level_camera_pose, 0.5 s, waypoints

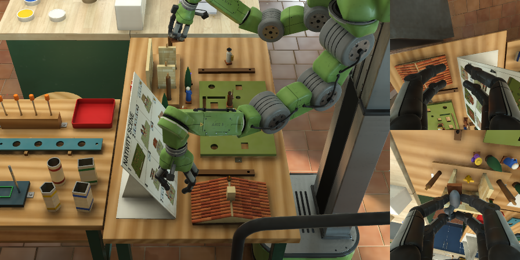R -72 1168 1668, -36 93 11, 11 16 -98, 15, tips 19 -15 146, 18 16 146, -18 6 143, -18 -6 142. L -45 1186 944, 0 100 0, -98 0 21, 35, tips 18 26 146, 18 -25 146, -18 -25 146, -18 25 146. Base. Camera 1383, 0 71 70, 100 -1 0
R482792667464593511511516402015t500500500i500500500m500500500r500500500 L489797486500600500402500521035t500500500i500500500m500500500r500500500 B500500500

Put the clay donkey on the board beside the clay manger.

R493798644478593530448515416001t500511495i500481491m500492496r500508496 L489796486500600500402500520035i500499500m500499500r500501500 B501500500
